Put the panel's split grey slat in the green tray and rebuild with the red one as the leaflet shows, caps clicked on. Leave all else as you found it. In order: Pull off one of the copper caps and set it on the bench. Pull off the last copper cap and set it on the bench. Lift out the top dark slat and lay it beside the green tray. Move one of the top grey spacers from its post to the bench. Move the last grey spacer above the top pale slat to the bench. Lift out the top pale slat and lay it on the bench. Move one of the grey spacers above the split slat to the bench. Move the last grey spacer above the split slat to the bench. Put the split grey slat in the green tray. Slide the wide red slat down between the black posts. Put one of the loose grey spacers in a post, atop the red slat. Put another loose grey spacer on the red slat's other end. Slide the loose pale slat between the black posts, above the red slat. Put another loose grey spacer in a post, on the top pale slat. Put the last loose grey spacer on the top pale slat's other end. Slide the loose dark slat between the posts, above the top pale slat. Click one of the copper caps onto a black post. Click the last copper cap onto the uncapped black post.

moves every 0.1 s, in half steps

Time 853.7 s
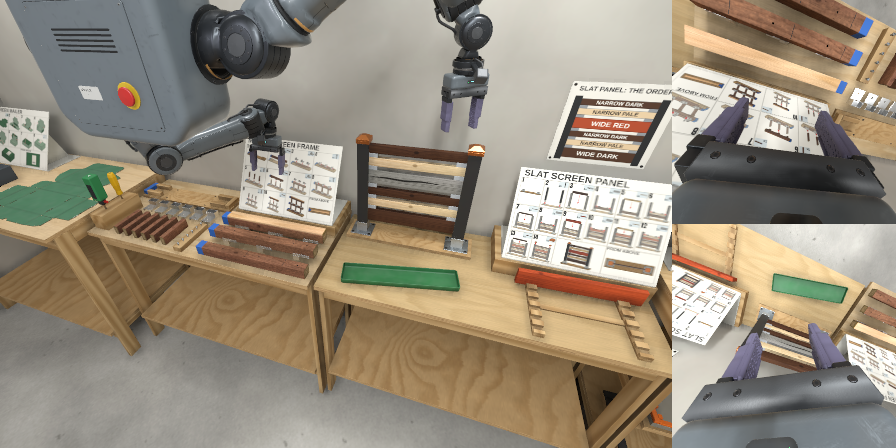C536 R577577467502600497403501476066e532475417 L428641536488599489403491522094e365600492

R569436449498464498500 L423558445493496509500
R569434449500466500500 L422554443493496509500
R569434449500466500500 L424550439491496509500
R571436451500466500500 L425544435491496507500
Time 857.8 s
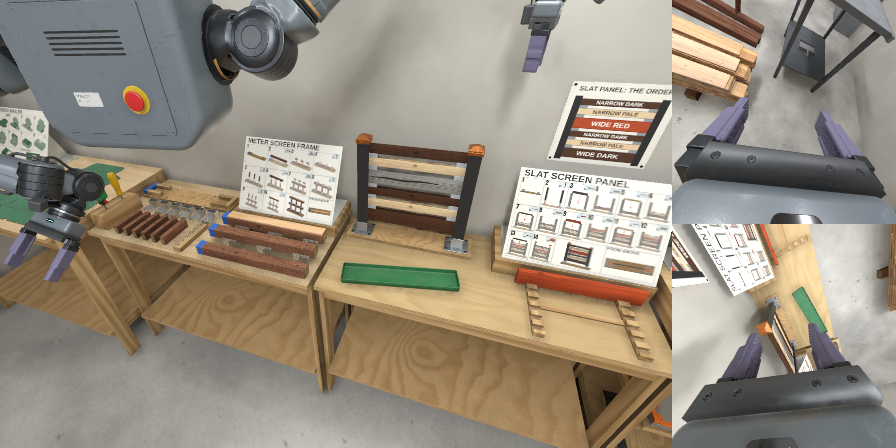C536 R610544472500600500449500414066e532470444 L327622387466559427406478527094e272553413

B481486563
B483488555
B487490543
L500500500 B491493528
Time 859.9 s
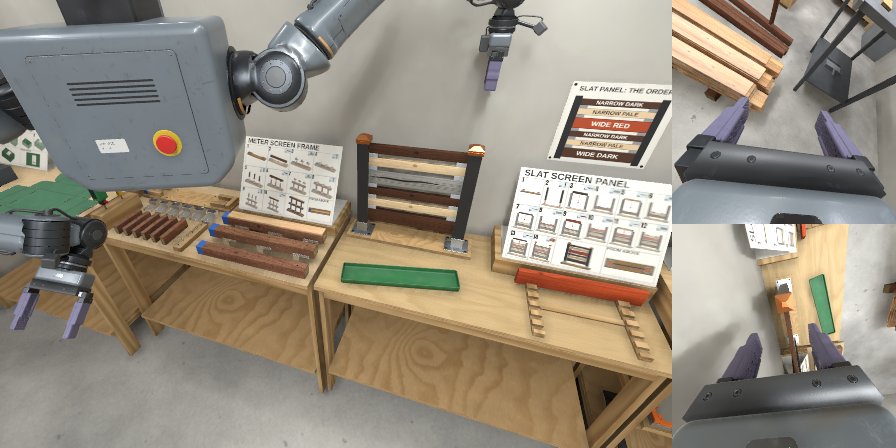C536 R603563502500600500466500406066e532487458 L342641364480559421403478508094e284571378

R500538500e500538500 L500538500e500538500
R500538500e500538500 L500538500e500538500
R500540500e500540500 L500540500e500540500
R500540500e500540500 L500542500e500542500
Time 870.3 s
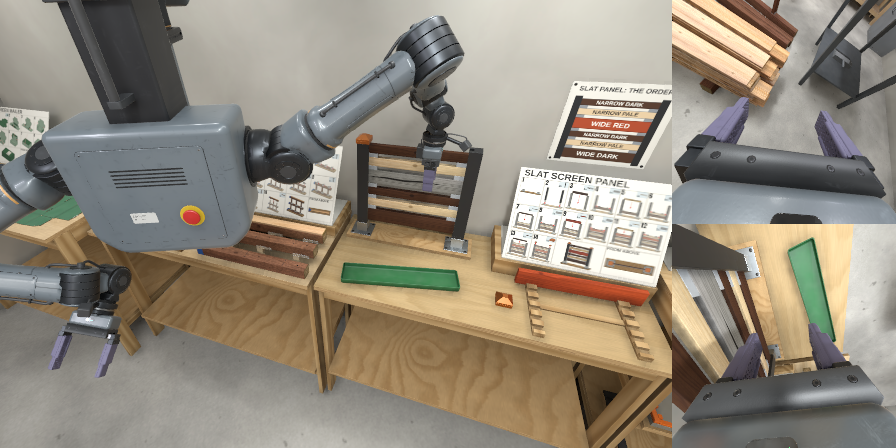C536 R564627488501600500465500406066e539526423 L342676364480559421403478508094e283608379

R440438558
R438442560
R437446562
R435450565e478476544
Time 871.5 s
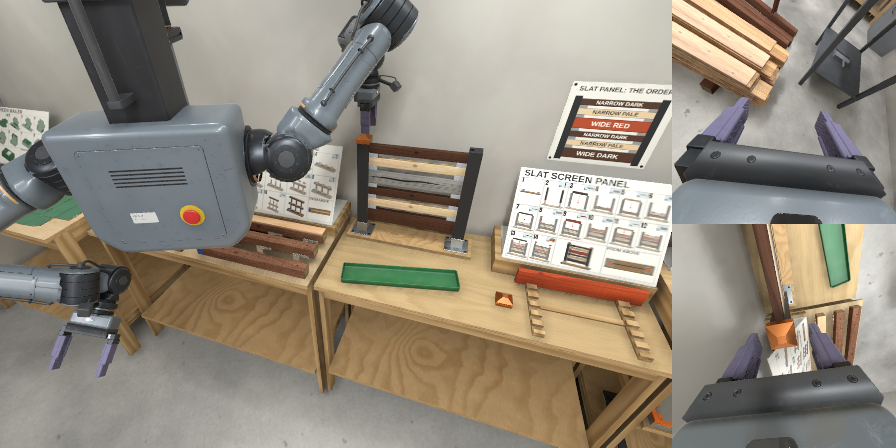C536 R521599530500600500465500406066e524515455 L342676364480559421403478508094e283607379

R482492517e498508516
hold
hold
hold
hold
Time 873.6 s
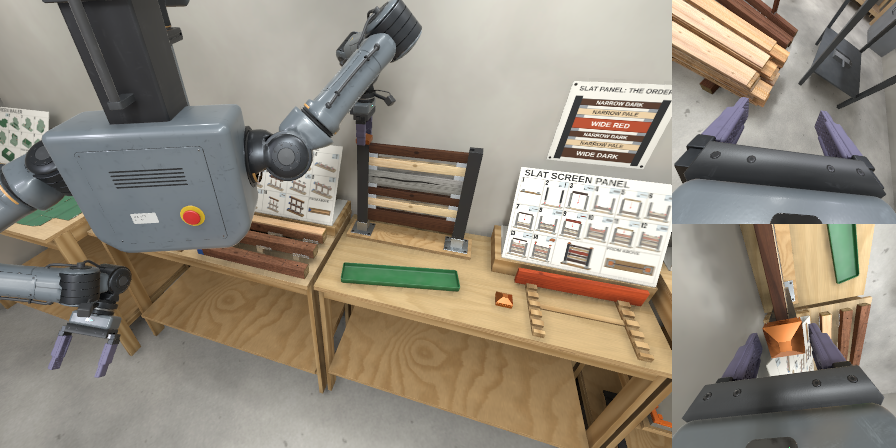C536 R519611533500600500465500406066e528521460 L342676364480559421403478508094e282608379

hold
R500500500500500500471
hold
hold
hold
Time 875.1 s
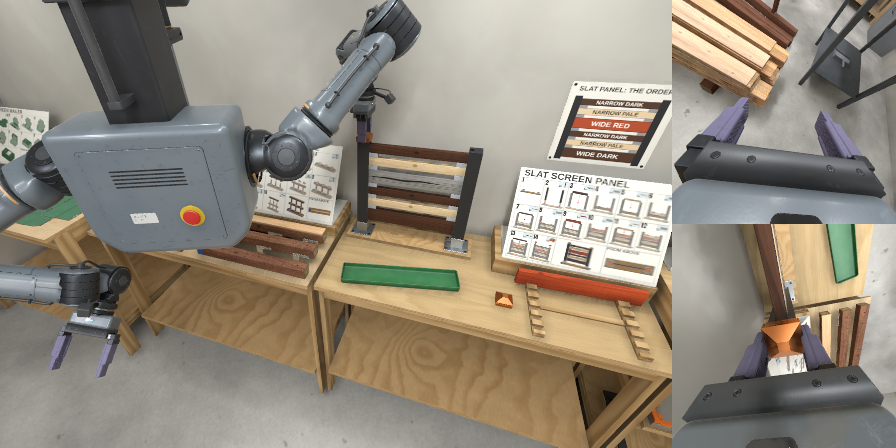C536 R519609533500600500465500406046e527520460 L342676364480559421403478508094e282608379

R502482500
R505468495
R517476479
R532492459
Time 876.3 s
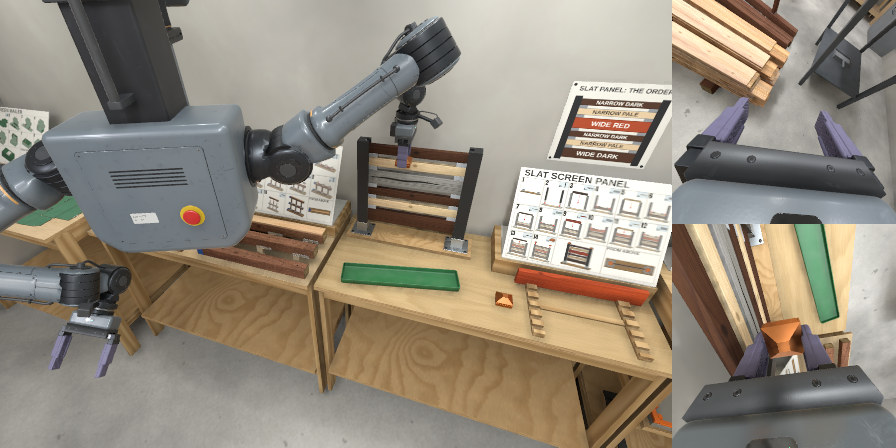C536 R549620500499600500466500406046e540527430 L342676364480559421403478508094e283608379

R560570458
R559574463
R557576465
R557578463
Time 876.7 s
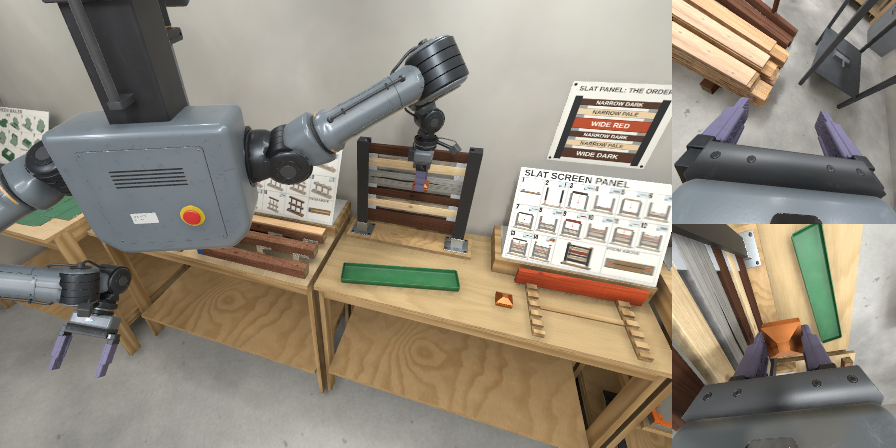C536 R562637491499600499466499406046e544534426 L342676364480559421403478508094e282608379

R557576465
R559576465
R559576463
R557576463
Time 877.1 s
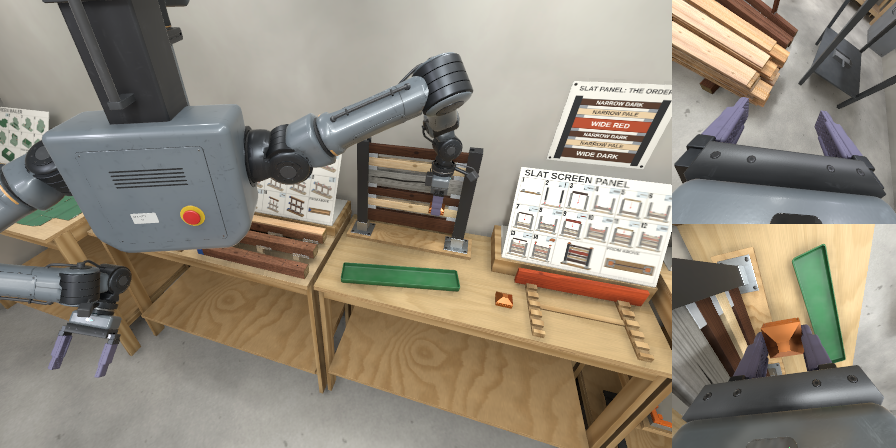C536 R576654483499600500465499406046e548541427 L342676364480559421403478508094e282608379

R557576465
R559576465
R559576465
R557576465
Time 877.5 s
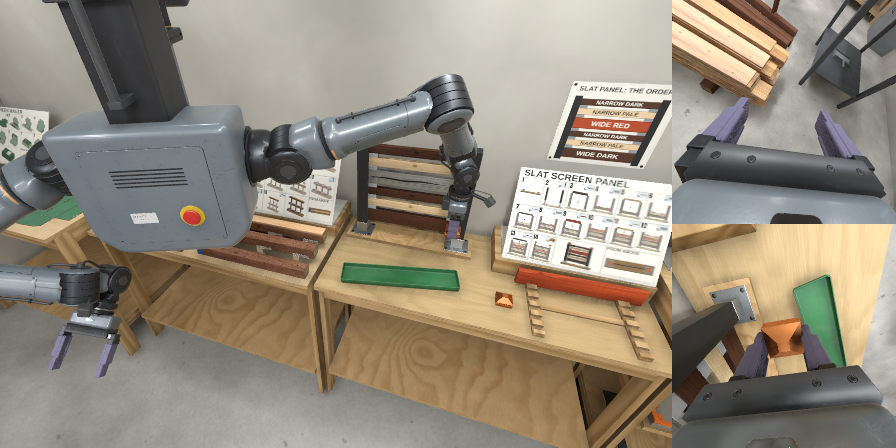C536 R589672475499600500466499406046e551551430 L342676364480559421403478508094e282608379

R557576465
R557576465
R557576465
R554578467
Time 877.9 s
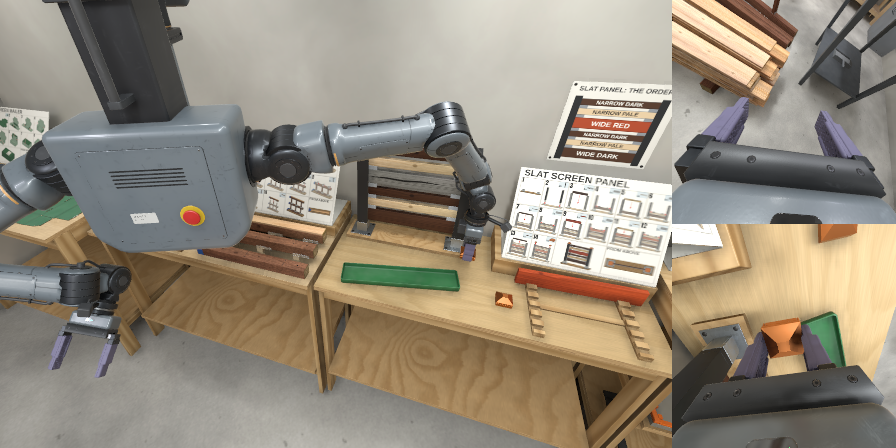C536 R602689467499600500466499406046e554566433 L342676364480559421403478508094e282608379

R539584476
R521586489
R506566497
R500542502502500498520
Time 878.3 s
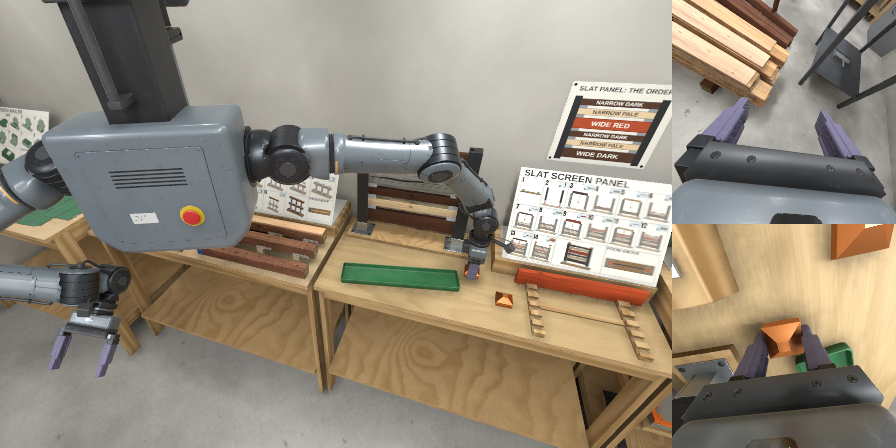C536 R605705464500600500466500406046e554584437 L341676364480559421403478508094e282608379

R502520502
hold
hold
hold
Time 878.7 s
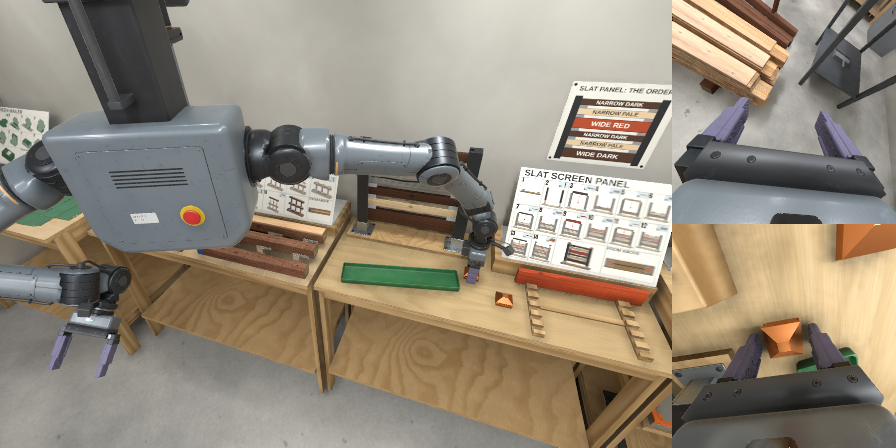C536 R606707465500600500466501406066e554586437 L342676364480559421403478508094e283608379

hold
hold
hold
R500478500
R498454502500500500468
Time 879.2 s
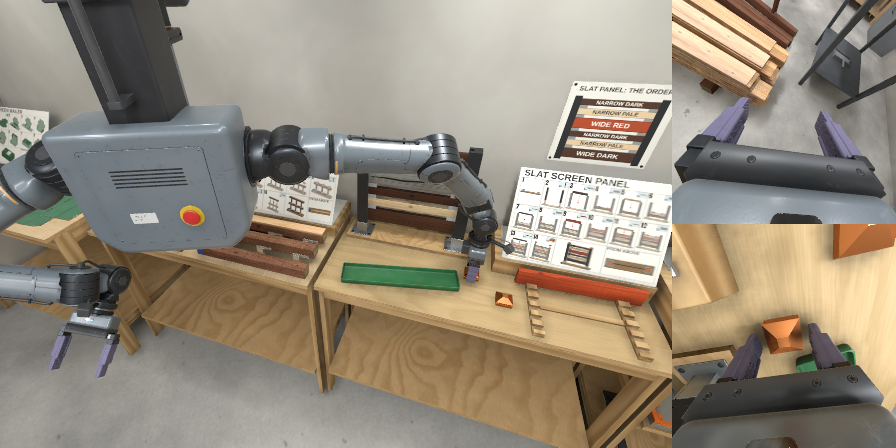C536 R605703465501600500466501406066e554584437 L341676364480559421403478508094e283608379

R497428507
R486410512
R473404522
R460408532
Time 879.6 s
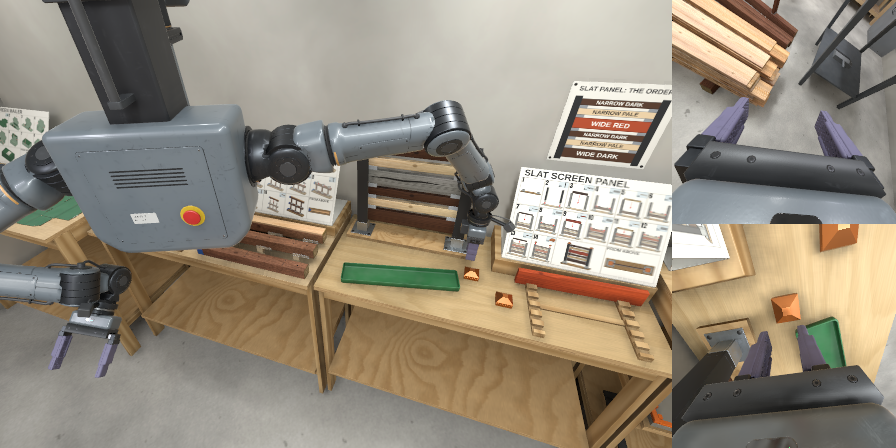C536 R601684468501600500466501406034e554566434 L342676364480559421403478508094e283608379

R455410537
R453412538
R453412538
R453410538
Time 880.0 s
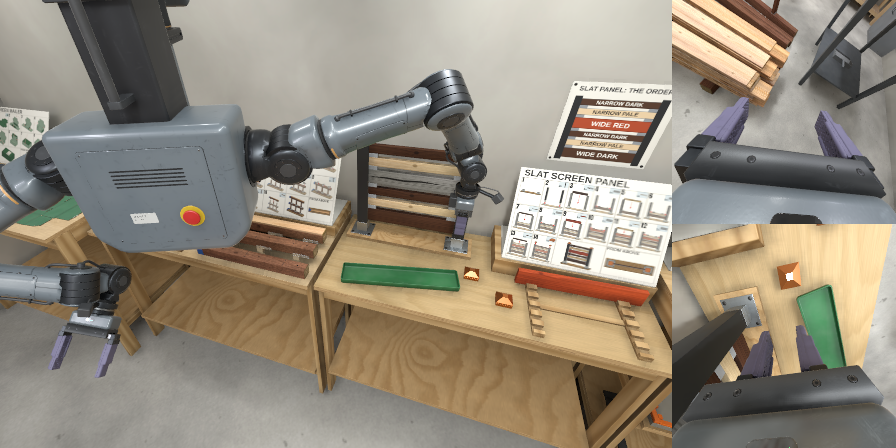C536 R592666476501600501466501406034e551550430 L342676364480559421403478508094e283608379

R453410540
R453412540
R453410540
R455410537
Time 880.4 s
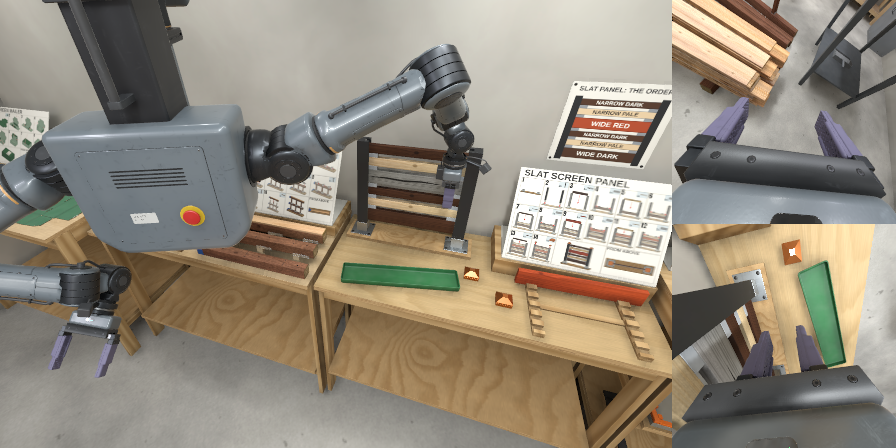C536 R582646484501600501466501406034e546538428 L342676364480559421403478508094e283608379

R455412537
R455412539
R453412540
R453412538
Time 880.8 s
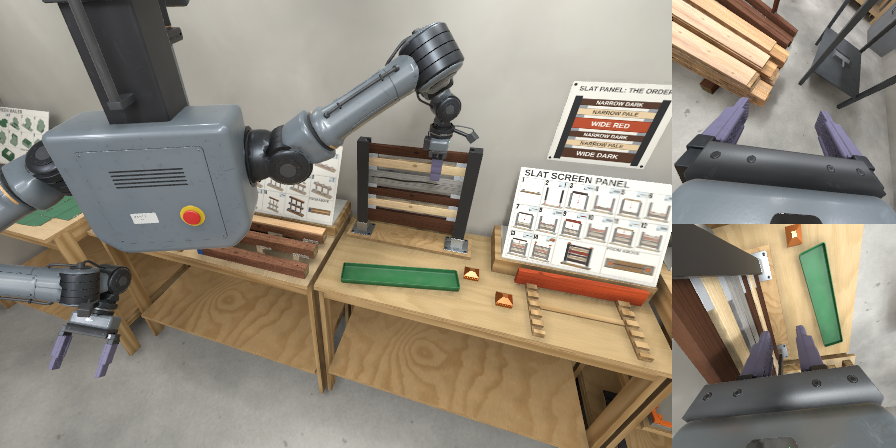C536 R572626493501600501466501406034e541529428 L342676364480559421403478508094e283608379

R455412539
R458416545
R467436562
R477460576
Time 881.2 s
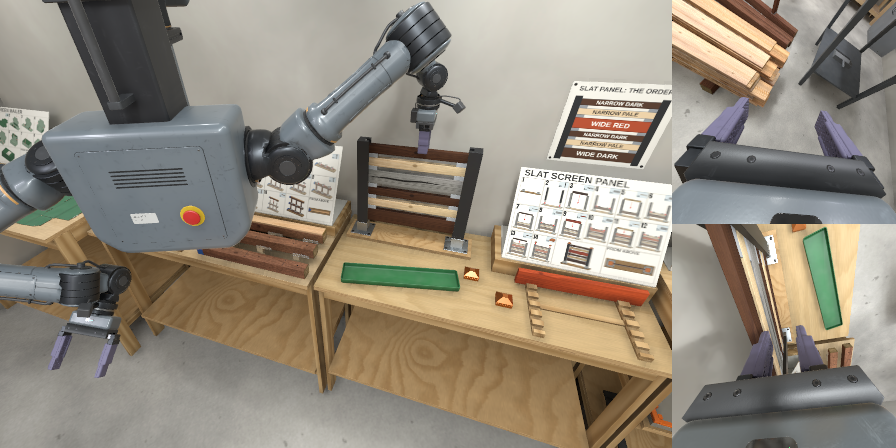C536 R562607506501600500466501406034e536522434 L342676364480559421403478508094e283608379

R489484576
R496504563
R500528536 L500500500
R500546514
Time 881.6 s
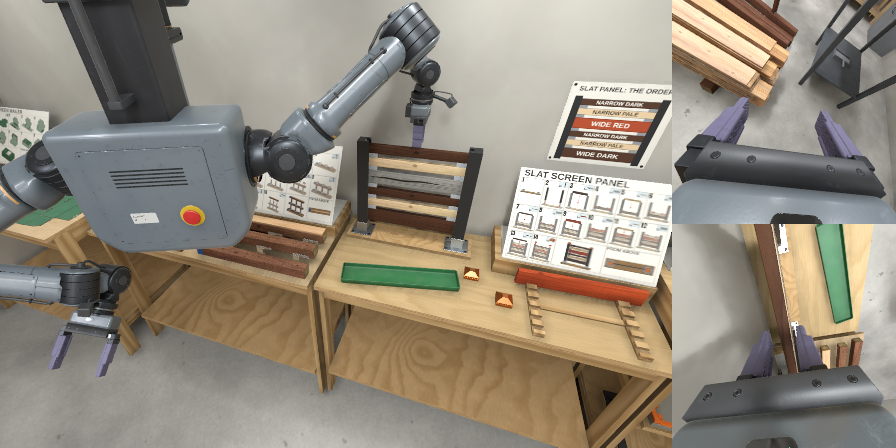C536 R561610517500600500466500406034e534522447 L342676364480559421403478508094e282608379

R501550504
R500540500
R500522500
hold
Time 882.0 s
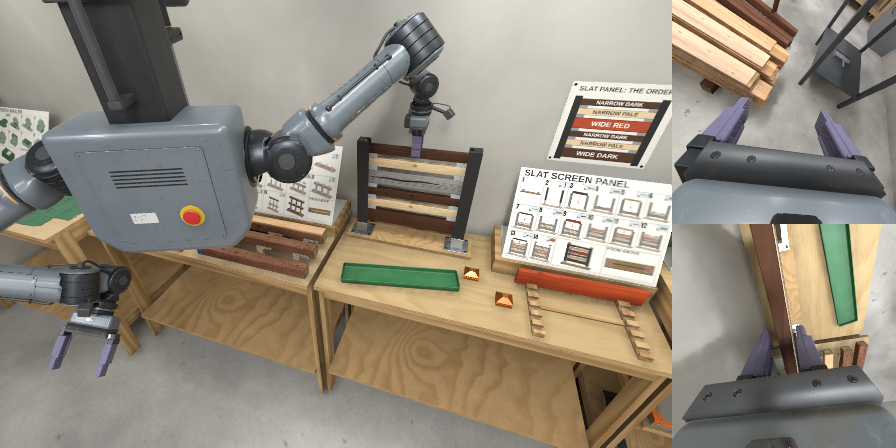C536 R561618517500600500466500406034e537527448 L342676364480559421403478508094e282608379

hold
R500500500500500500466
hold
hold
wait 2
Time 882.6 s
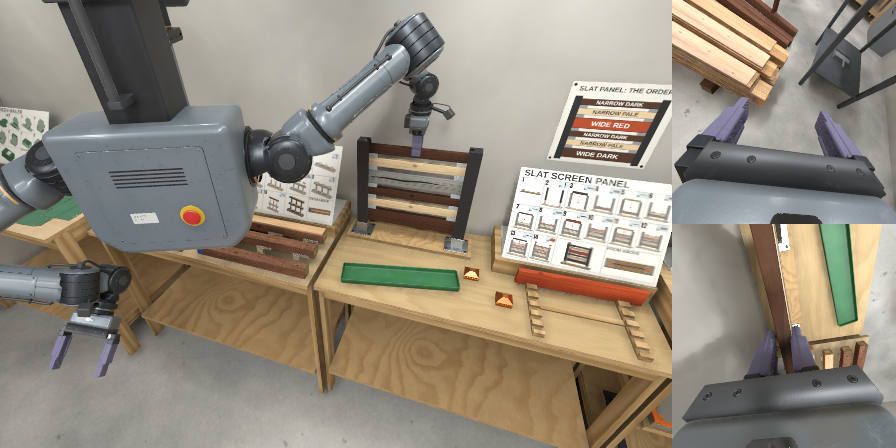C536 R561618517500600500466500406023e537527448 L342676364480559421403478508094e283608379

hold
hold
hold
R500480500
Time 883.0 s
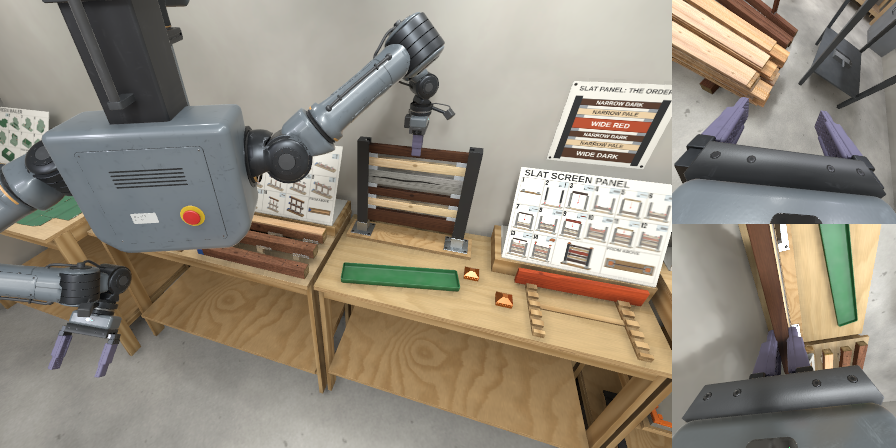C536 R561618517500600500466500406015e537527448 L342676364480559421403478508094e283608379

R500458500
R502436502
R500428498
R497448482
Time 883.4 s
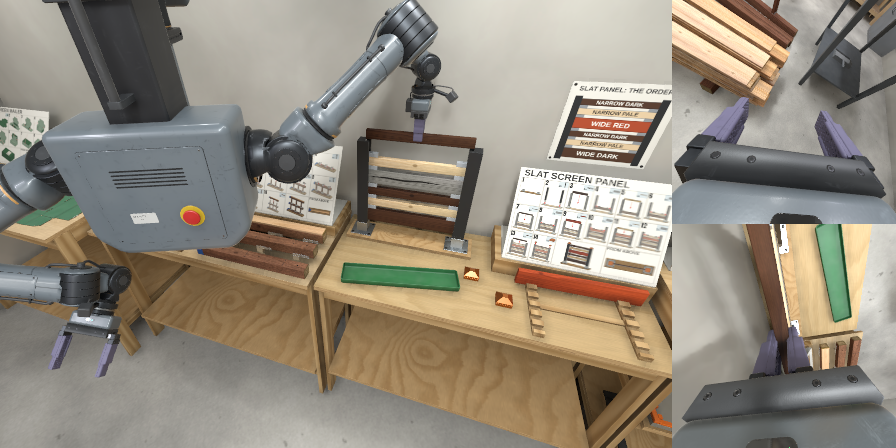C536 R561603516501600501466501406015e533521447 L342676364480559421403478508094e283608379

R496478462
R494508434
R491528416498498500500
R493548414
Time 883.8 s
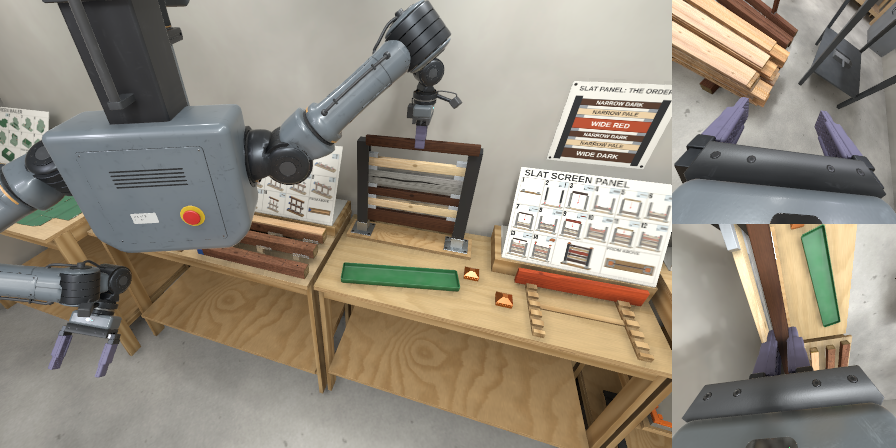C536 R560605503501600500466500406015e535521433 L342676364480559421403478508094e283608379

R496564420500498500500
R499574427500496502500e515526439
R504580435e511522454
R507582438500498500500
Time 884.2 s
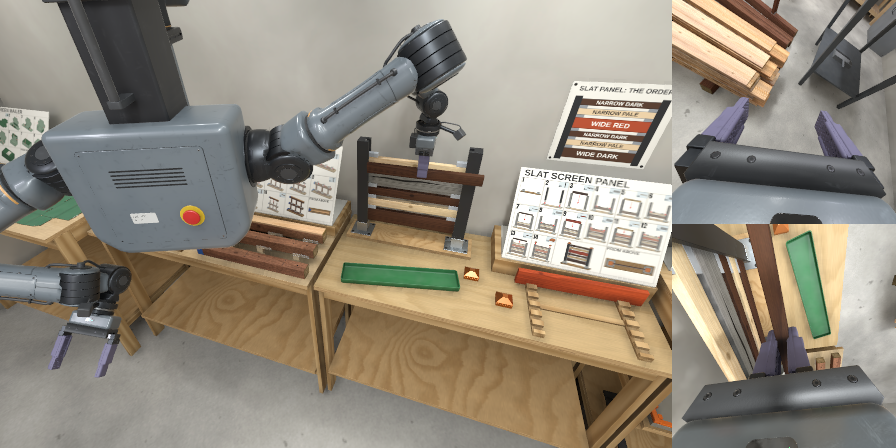C536 R560621487500600500468500405015e539527419 L342676364480559421403478508094e283608379

R505584439500498498500
R505584439500498498500
R505582439500498500500
R507582438500496500500
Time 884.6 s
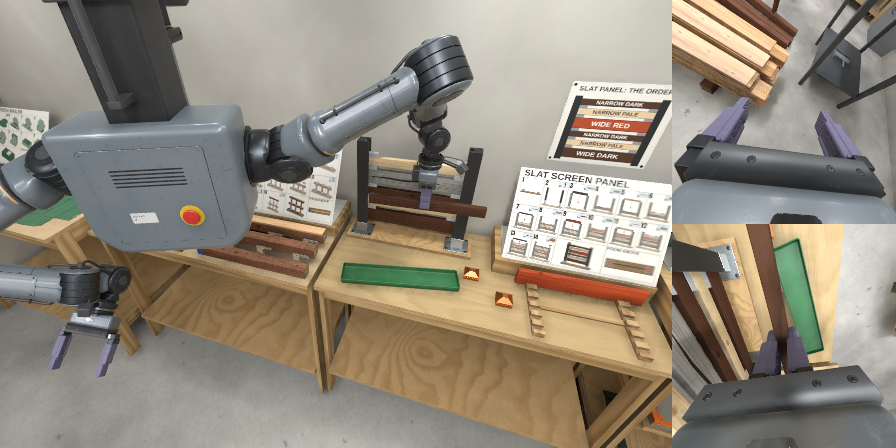C536 R561643471500600500470500405015e541532412 L342676364480559421403478508094e283608379

R507582438
R504582437500498500500
R505582439500498500500
R507582438500498500500
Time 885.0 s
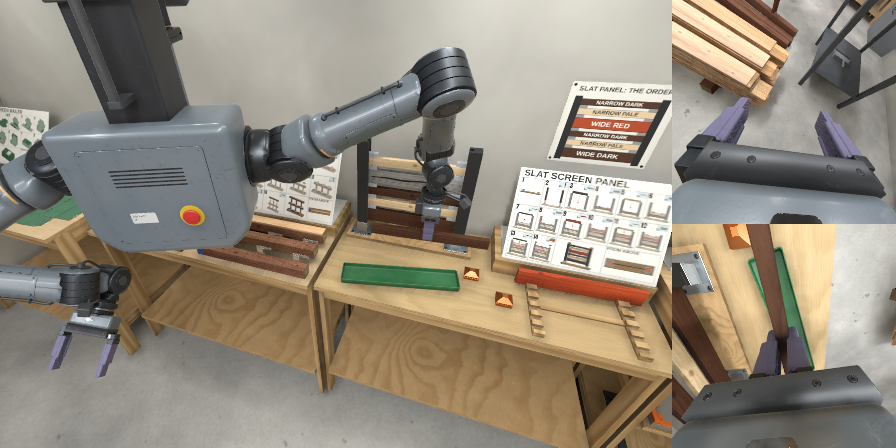C536 R562662458500600500472500404015e543536410 L342676364480559421403478508094e283608379

R507582438500498500500
R505584439500498498500
R505584439500498498500
R506586445500498500500
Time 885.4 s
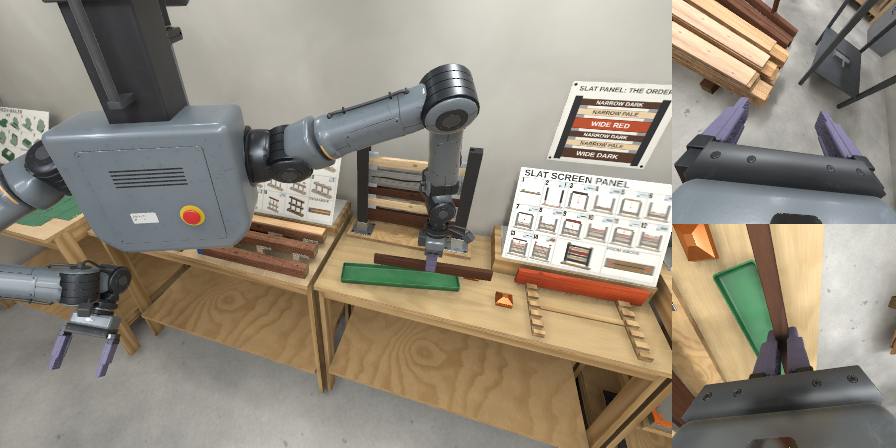C536 R564681444500600500474500404015e547544411 L342676364480559421403478508094e283608379

R505588455502498500500
R502590473
R500588490
R500568498
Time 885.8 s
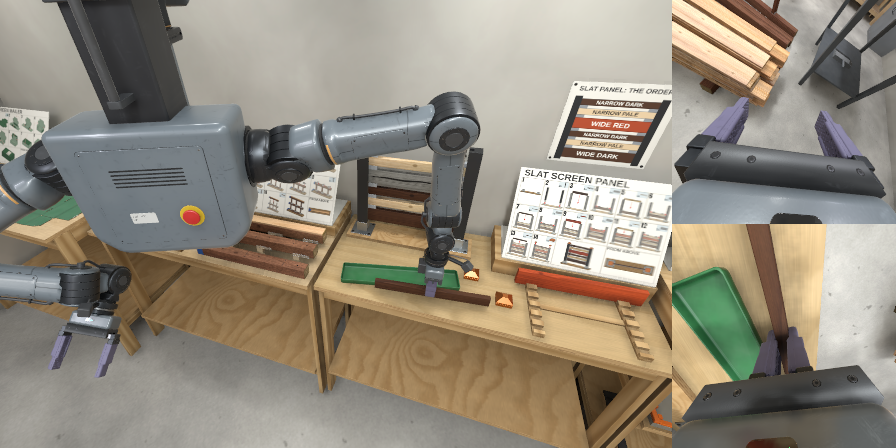C536 R564701439500600500474500403015e552557418 L342676364480559421403478508094e283608379

R500542500500500498519
R502518498
R502504500
hold
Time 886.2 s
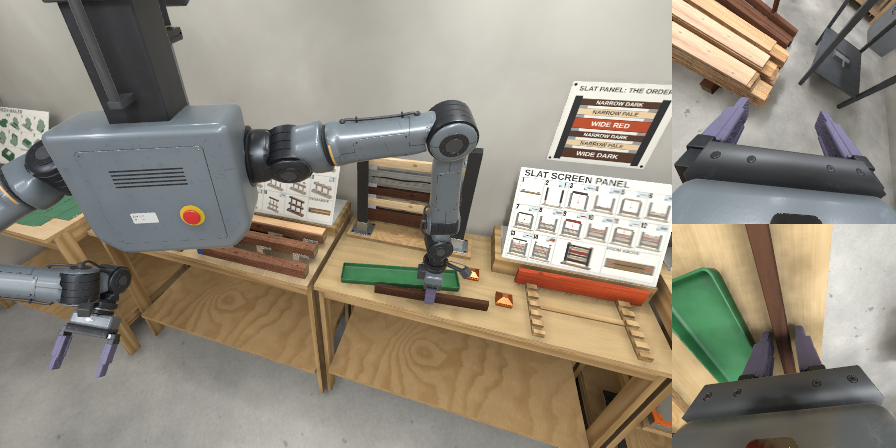C536 R564705439501600500474501403034e553562421 L342676364480559421403478508094e283608379

hold
hold
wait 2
R500478500
R498454502
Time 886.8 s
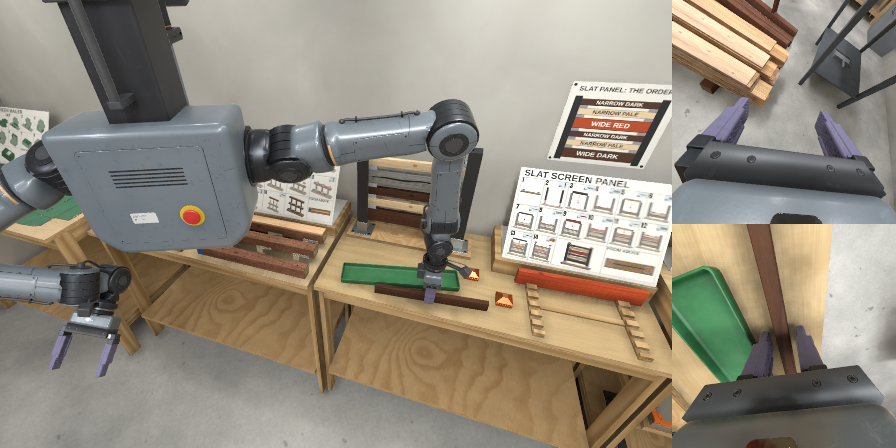C536 R564703439501600501474501403034e553560420 L342676364480559421403478508094e283608379

R498428510e482444464
R491412524e478438459
R480412543e477444469
R471418561498502502500e483460478
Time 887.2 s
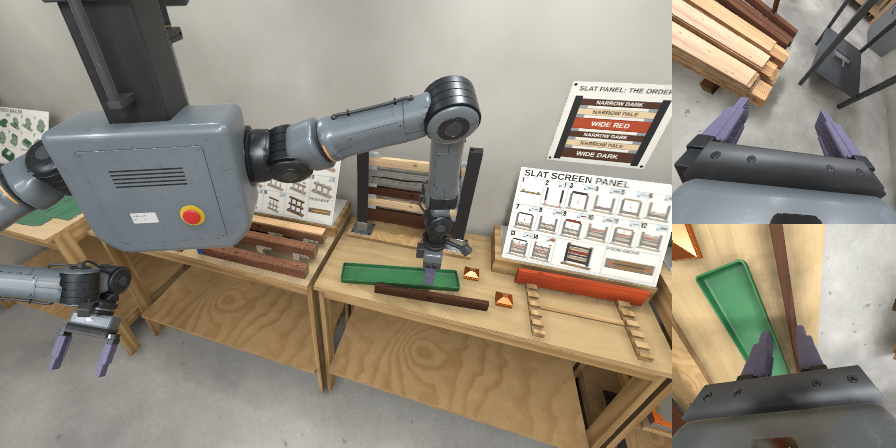C536 R562685444501600501474501403034e549548413 L342676364480559421403478508094e283608379

R468422570e486470488
R470422571500502502500
R468424570500504500500
R468424570
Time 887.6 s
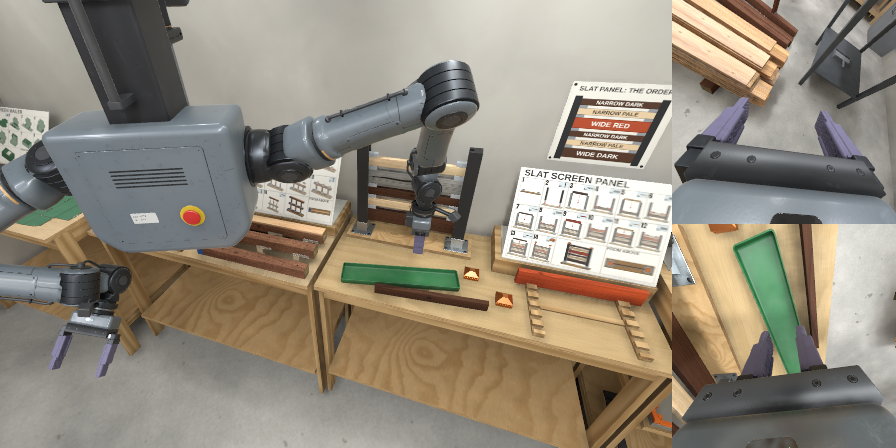C536 R555667460501600501472501404034e546541410 L342676364480559421403478508094e283608379

R468424572498502502500
R468422572498502502500
R470422571500504500500
R470424569
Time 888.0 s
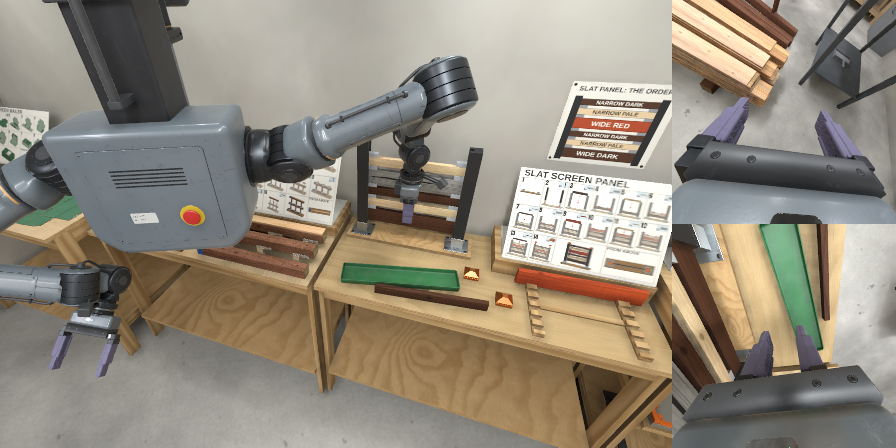C536 R548650475501600500470500404034e545540413 L342676364480559421403478508094e283608379

R468426572500502502500
R469426574500502502500e509504543
R469428578500504500500e499480559
R470434581e485456573
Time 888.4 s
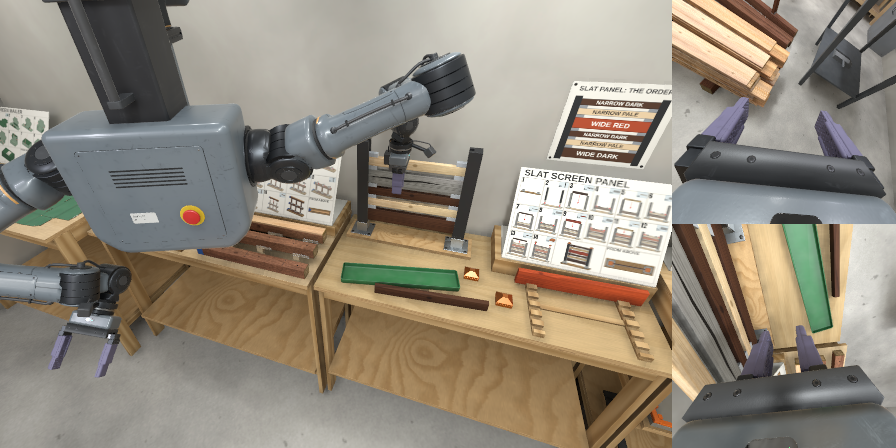C536 R541633491501600501469501405034e546538422 L342676364480559421403478508094e283607379

R471442587498502502500e478454580
R472448591500502502500e479468584
R474452597500502500500e477474585
R476458597500502500500e469472586
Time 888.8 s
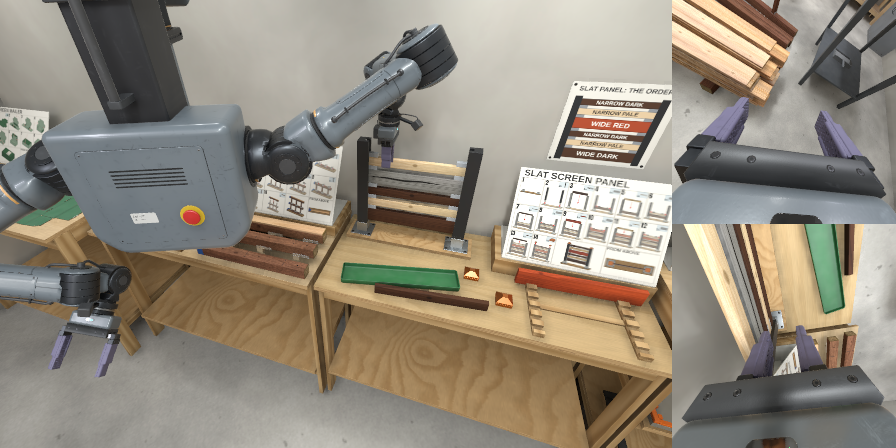C536 R536622509500600500467500406034e541530440 L342676364480559421403478508094e283608379

R477468588e463472578
R479476574502502502500
R479502550
R482528525
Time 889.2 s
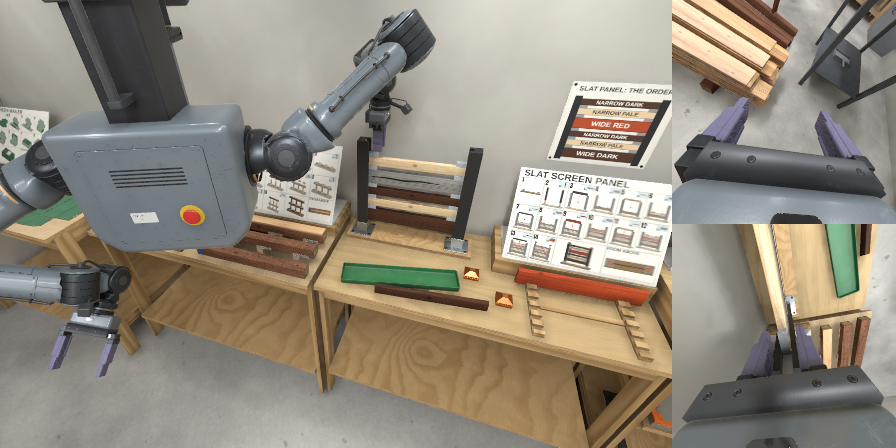C536 R531616527500600500466500406034e534526455 L342676364480559421403478508094e283608379

R486538512
R492534503500500500500
R496518501
R500506500
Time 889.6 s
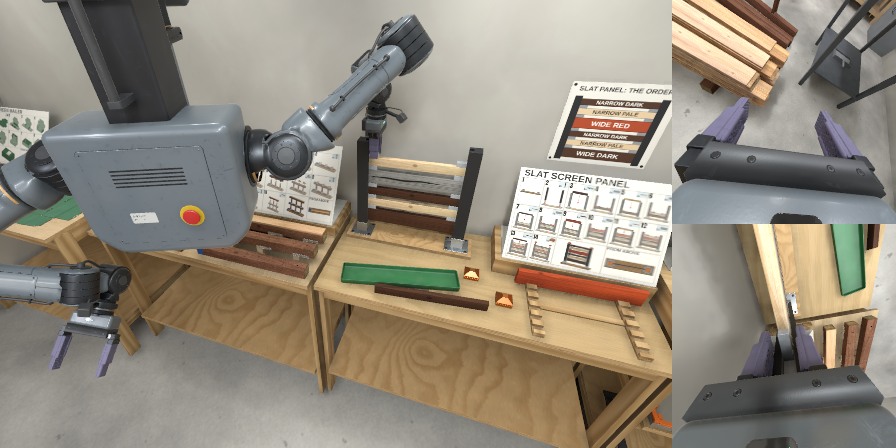C536 R528623529500600500466500406034e534528458 L342676364480559421403478508094e283608379

hold
R500500500500500500466
hold
hold
hold
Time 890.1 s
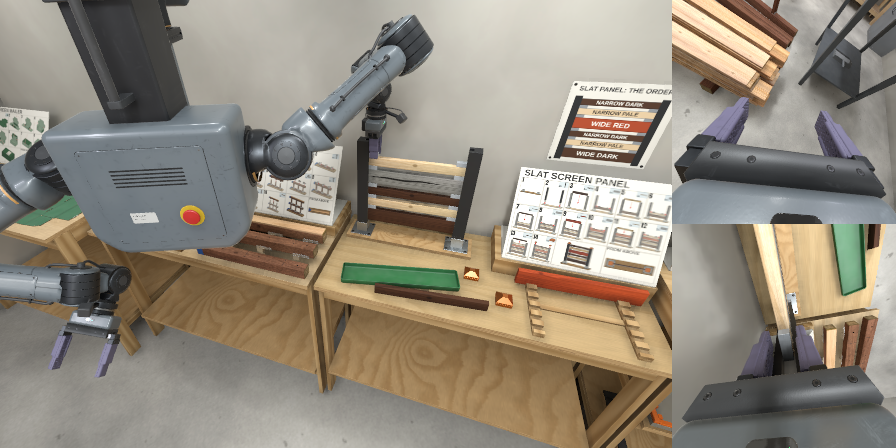C536 R528623529500600500466500406034e534528458 L342676364480559421403478508094e283608379

hold
hold
hold
hold
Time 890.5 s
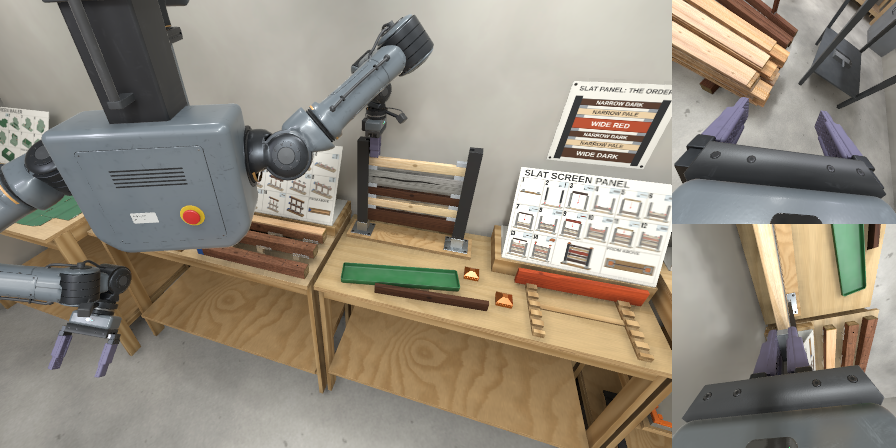C536 R528623529500600500466500406014e535528458 L342676364480559421403478508094e283608379

R517494493
R532486485
R530482469
R517488455
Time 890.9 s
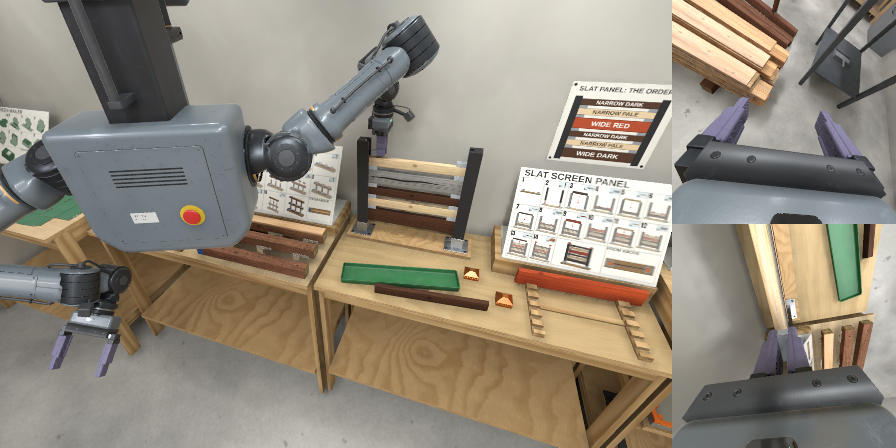C536 R533621526500600500466500406014e536528454 L342676364480559421403478508094e283608379

R506508432
R500534419
R505560424
R515580441
